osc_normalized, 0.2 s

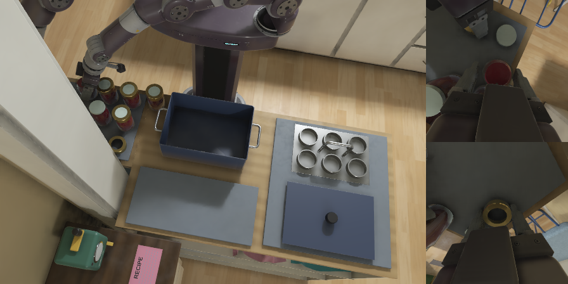R 407 -499 22, -1 1 -100, 80 -60 -1, 58. L 313 -407 59, 10 -43 -90, -97 -22 0, 78. Base. Camera 869 96 1080, -39 -3 -92, -18 98 4

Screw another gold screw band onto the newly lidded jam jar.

[0.005, 0.000, 0.004, 0.000, 0.000, 0.000, -0.06, 0.003, 0.003, 0.131, 0.002, 0.002, 0.014, -0.65, 0.000, 0.000, 0.000]
